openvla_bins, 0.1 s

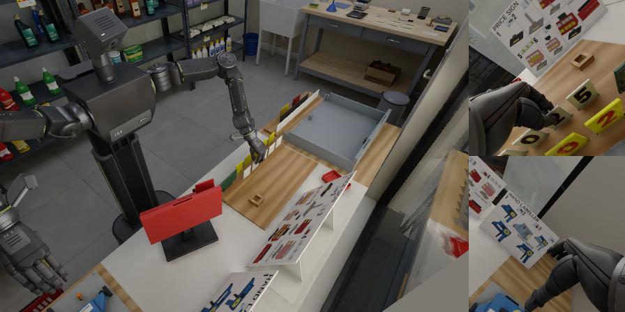R -368 217 530, -2 71 70, 78 45 -43, 81, tips 13 -10 103, 18 89 104, 3 90 105, -11 90 102, -24 88 86. L 100 22 1208, -2 71 70, -78 -45 44, 1, tips 12 -31 105, 21 -45 106, 6 -45 106, -8 -34 56, -18 -33 50. Base. Camera 937, 2 -71 -70

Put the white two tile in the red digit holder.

128 128 128 128 128 128 255 128 128 128 128 128 128 128 128 128 128 128 128 128 128 128 129 122 123 128 128 128 2 129 124 127 127 129 127 128 129 127 128 128 126 128 128 126 128 128 128
